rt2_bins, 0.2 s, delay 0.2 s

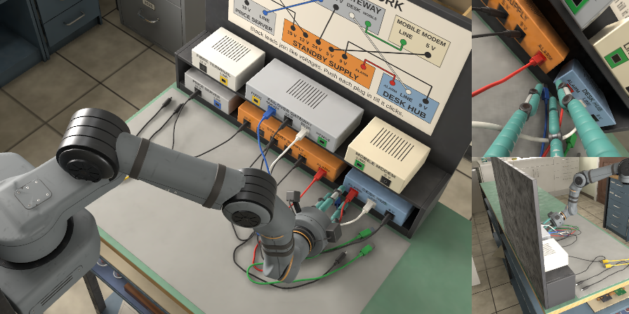R 673 -302 25, 94 8 -34, 34 3 94, 34. Base. Camera -140 -593 1257, 48 36 -80, 64 -77 4

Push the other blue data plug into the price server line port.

0 128 129 125 128 128 128 186 128 128 128
